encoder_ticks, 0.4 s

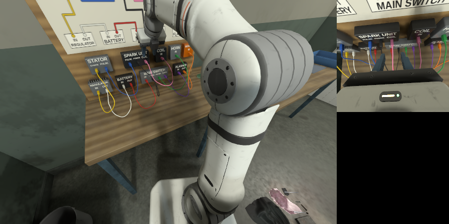R joints -19 7 78 3 58 -5, 614 196 1074, 56 23 -80, 39 -92 0, 44. Torso joints 221. Base. Camera 5 144 1255, 71 -5 -70, -7 -100 0
1837,2130,2934,2082,2707,1990,44,221,0,0,2048

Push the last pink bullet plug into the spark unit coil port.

1843,2079,2855,2076,2898,1992,70,221,0,0,2048
